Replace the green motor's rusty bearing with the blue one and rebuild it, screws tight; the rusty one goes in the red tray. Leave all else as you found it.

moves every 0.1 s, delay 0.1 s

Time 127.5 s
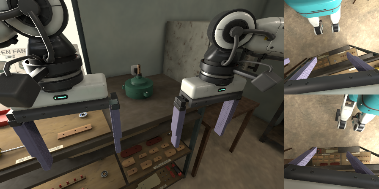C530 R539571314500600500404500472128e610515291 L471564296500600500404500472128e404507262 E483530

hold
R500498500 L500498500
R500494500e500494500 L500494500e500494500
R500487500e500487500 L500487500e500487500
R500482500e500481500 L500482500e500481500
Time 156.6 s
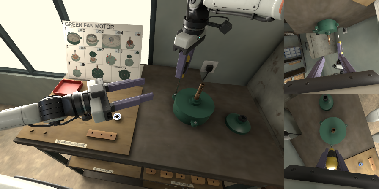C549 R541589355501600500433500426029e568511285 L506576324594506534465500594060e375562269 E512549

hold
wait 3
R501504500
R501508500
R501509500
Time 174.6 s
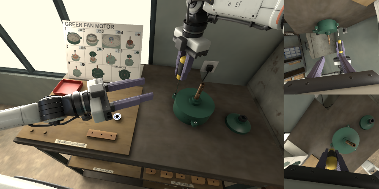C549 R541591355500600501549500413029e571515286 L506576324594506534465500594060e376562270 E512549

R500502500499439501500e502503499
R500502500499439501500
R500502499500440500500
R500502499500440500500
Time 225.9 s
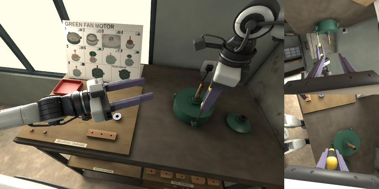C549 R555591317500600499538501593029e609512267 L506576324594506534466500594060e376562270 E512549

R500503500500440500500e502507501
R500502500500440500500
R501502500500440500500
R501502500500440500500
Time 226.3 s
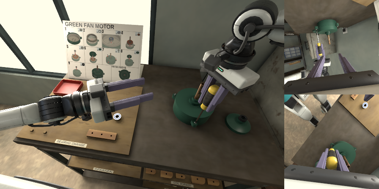C549 R555592317501600499442501581029e610516267 L506576324594506534465500594060e375562270 E512549

R501502501500440500500e502506500
R501502501500440500500
R501502501500440500500
R501502501500445500500e501503500
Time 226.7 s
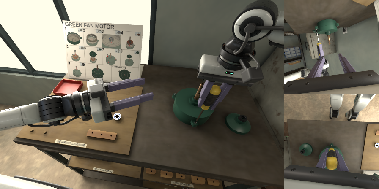C549 R555592317500600500401501516029e611518267 L506576324594506534465500594060e376562270 E512549

R500502500500465500500
R500502500501487499500
hold
hold
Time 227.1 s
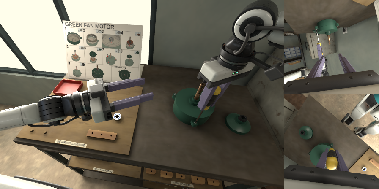C549 R555592317501600500407501463029e611519267 L506576324594506534465500594060e376562270 E512549

R501498501
R500495500500504500500
R500494500500525500500
R500497500500547500500
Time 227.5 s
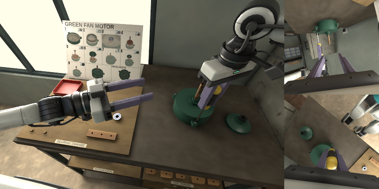C549 R555590317501600500402501478029e611518267 L506576324594506534466500594060e375562269 E512549

R500499500500557500500
R500500500500559500500e498492499
R500500499500559500500
R499499500500559500500
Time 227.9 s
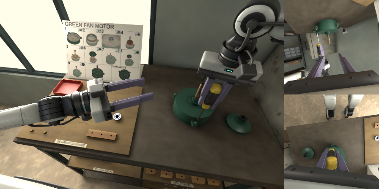C549 R555590317501600499414501552029e610516267 L506576324594506534466500594060e375562269 E512549

R499499500500560500500
R500500500500560500500e499492498
R500500500500559500500
R499500500501559500500
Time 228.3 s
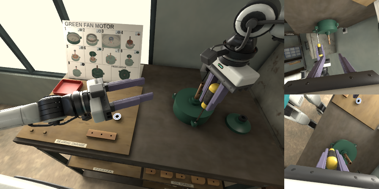C549 R555590317500600499487501599029e609513267 L506576324594506534466500594060e375562269 E512549

R499500500501559500500e499490497
R500500500500559501500
R500499500500559501500
R500500500500560500500
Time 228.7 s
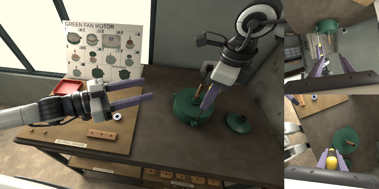C549 R555590317499600500576501564029e609509266 L506576324594506534465500594060e375562269 E512549

R500499500500560500500e495489499
R500500500500559500500
R500499500500559500500
R500500500500559500500
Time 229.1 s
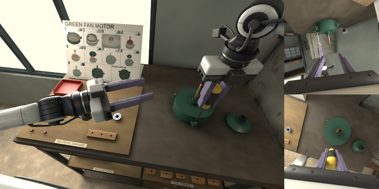C549 R555590317499600500600501492029e608506265 L506576324594506534466500594060e376562269 E512549

R500500501500560500500e493487499
R500500500500560500500
R500499500500559500500
R501500500500555500500
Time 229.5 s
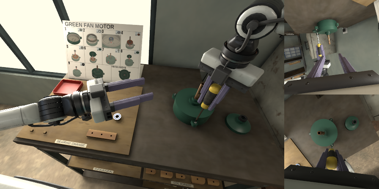C549 R555590317499600501556501417029e605501264 L506576324594506534465500594060e376562269 E512549

R501504500499535500500
R500506500499508500500
R500505500500477500500
R499502501501453500500e505508501
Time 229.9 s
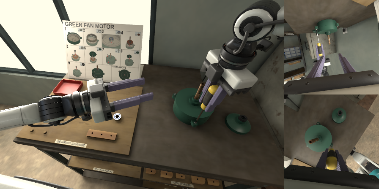C549 R555592317500600500524500403029e603499265 L506576324594506534465500594060e375562270 E512549

R500502501501442500500
R500502501500440501500
R500502501500440501500
R499502500501440501500e506510500
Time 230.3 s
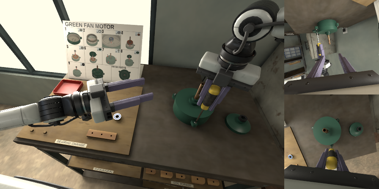C549 R555592317500600500588500453029e606504266 L506576324594506534465500594060e375562270 E512549

R499502500501440501500
R499502500500439501500
R500502500500439501500
R500502500500440501500e505510500
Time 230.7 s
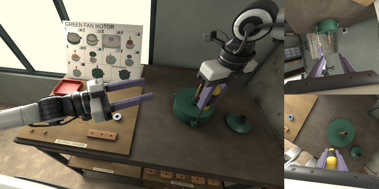C549 R555592317500600499587500550029e608509266 L506576324594506534465500594060e375562269 E512549

R500502500500440501500
R500502500500440501500
R500502500500439501500e502507501
R500502500500439501500
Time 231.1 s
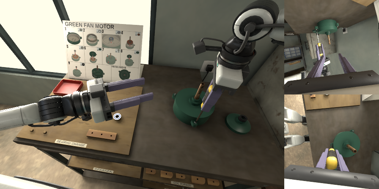C549 R555591317500600499527501596029e609512267 L506576324594506534466500594060e375562270 E512549

R499502500500440500500
R499502500500440500500
R500502500500439501500e502508501
R500502500500439501500
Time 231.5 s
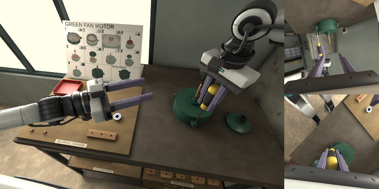C549 R555591317501600499442501581029e609515267 L506576324594506534465500594060e376562270 E512549

R500502500500440500500
R500502500500440500500e502506500
R500502500500440500500
R500502500500444500500
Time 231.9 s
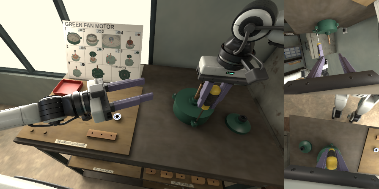C549 R555591317501600500400501506029e610517267 L506576324594506534465500594060e376562270 E512549

R500502500500464500500
R500502500500486500500
hold
hold
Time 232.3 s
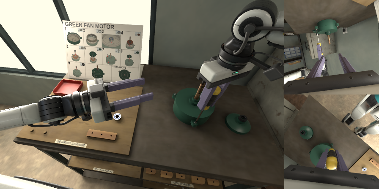C549 R555591317501600500407501464029e611519268 L506576324594506534465500594060e375562270 E512549

R501498500
R501495500500504501500
R500494500500525500500e499493499
R500497500500547500500e497491500
R500499500500557500500
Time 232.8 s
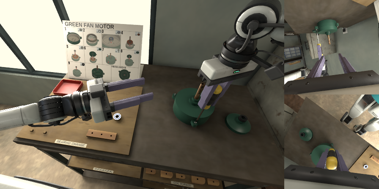C549 R555590317501600500402501479029e610518267 L506576324594506534466500594060e375562269 E512549

R500500500500559500500
R499500500500559500500e498494500
R499500500500559501500
R500499500500559501500e499492498
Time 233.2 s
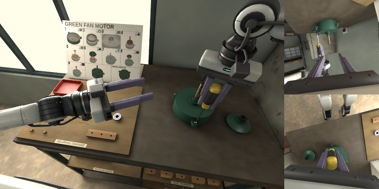C549 R555590317501600499428501570029e610515267 L506576324594506534465500594060e375562269 E512549

R501500500500559500500
R500500500500559500500
R499500500500559500500
R499499500500560500500e497489498
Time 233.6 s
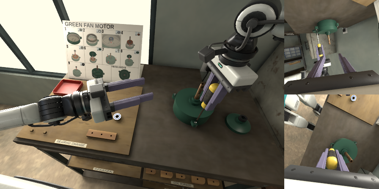C549 R555590317500600499498501600029e609512266 L506576324594506534465500594060e375562269 E512549

R500500500500560500500
R500499500500559500500
R500500500500559500500
R500500500500559500500e496489498
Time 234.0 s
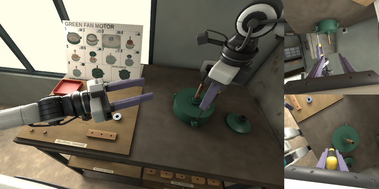C549 R555590317499600499577501564029e608509266 L506576324594506534466500594060e375562269 E512549

R500500500500559500500
R500499500500559500500
R500499500500560500500
R500500501500560499500e492487499
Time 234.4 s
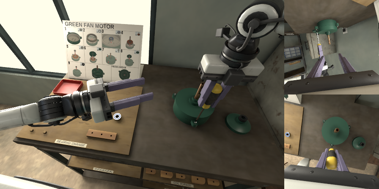C549 R555590317499600500595501470029e606503265 L506576324594506534466500594060e375562269 E512549

R500500500500559499500
R500499500500559500500
R500500500500555500500
R500504500500535500500
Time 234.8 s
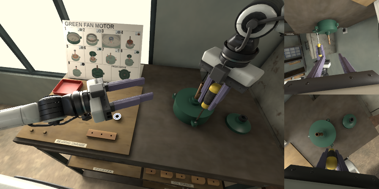C549 R555590317500600501546501411029e604499264 L506576324594506534466500594060e375562269 E512549

R500507500500509500500
R500505500500477500500e502504502
R500503501500453500500e506509502
R500502501500442501500
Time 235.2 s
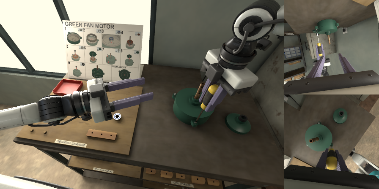C549 R555591317500600501532500405029e603499265 L506576324594506534465500594060e375562270 E512549

R500502501500440501500
R500502500501440501500
R500502500501440501500e506510500
R500502500500439501500
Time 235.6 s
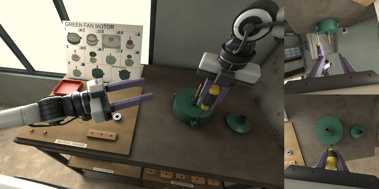C549 R555592317500600500593500463029e606504266 L506576324594506534465500594060e376562270 E512549

R499502500500439501500
R499502500500440501500
R500502500500440501500e504510501
R500502500500439501500
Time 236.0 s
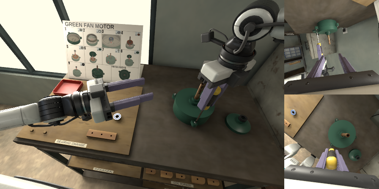C549 R555591317500600499587500549029e608509266 L506576324594506534466500594060e375562270 E512549

R500502500500439501500
R500502500500440501500e503509501
R500502500500440501500
R500502500500440501500
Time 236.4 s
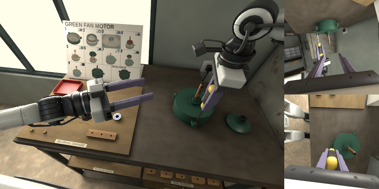C549 R555591317500600499516501599029e609512267 L506576324594506534466500594060e375562270 E512549

R499502500500440500500e502507501
R499502500499439500500
R500502500499439500500
R500502500500440501500e503506499
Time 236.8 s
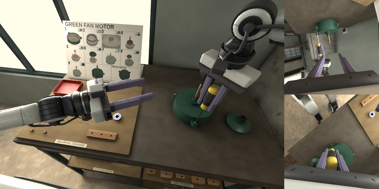C549 R555591317501600499433501574029e609515267 L506576324594506534465500594060e375562270 E512549

R501502500500440501500
R500502500500440500500
R500502500500444500500
R500502500500464500500
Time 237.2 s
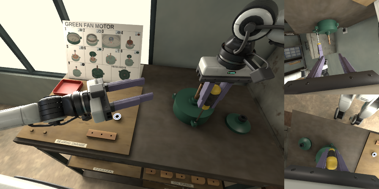C549 R555591317501600500400501495029e610517267 L506576324594506534466500594060e375562270 E512549

hold
R500502500500497500500
hold
hold
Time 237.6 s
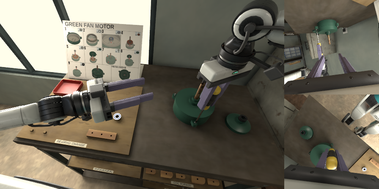C549 R555591317501600500407501464029e610519268 L506576324594506534466500594060e375562270 E512549

R501498500
R501495500500504500500
R500494500500525500500e499493499
R499497500500547500500e498491499
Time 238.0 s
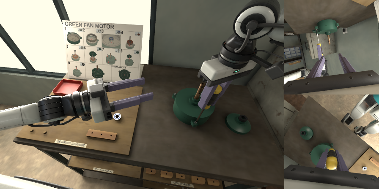C549 R555590317501600500405501470029e610518267 L506576324594506534465500594060e375562269 E512549

R500499500500557500500
R500500500500559500500
R500500500500559500500e499493499
R500500500500559500500
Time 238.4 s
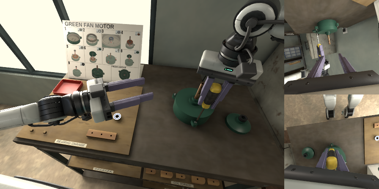C549 R555590317501600499415501552029e610515267 L506576324594506534466500594060e375562269 E512549

R500499500500559500500
R500500500501559501500e499491497
R499500500501560500500
R499499499500560500500
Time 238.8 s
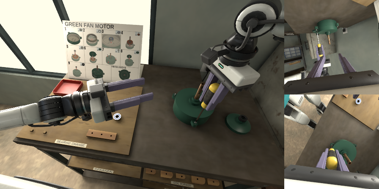C549 R555590317500600499487501599029e609512266 L506576324594506534465500594060e375562269 E512549

R500499500500559500500
R500500500500559500500
R500500500500559500500e497490498
R500500501500559500500
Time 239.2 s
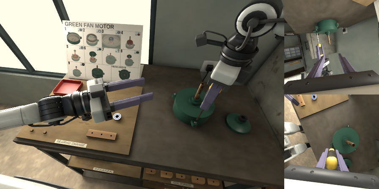C549 R555590317499600499569501572029e608509266 L506576324594506534466500594060e375562269 E512549

R500500500500560500500
R500500500500560500500e495488498
R500499500501559500500
R500499500500559500500
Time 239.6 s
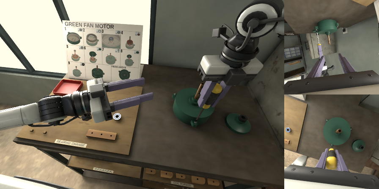C549 R555590317499600500600501491029e607505265 L506576324594506534465500594060e375562269 E512549

R500500500500559500500
R500500501500559500500e491487499
R500499500500559500500
R500500500500556500500
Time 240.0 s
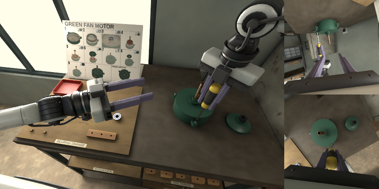C549 R555590318499600501556501417029e604499264 L506576324594506534465500594060e375562269 E512549

R501504500500535500500
R500507500499508500500
R500505500499477500500
R500505499500453500500
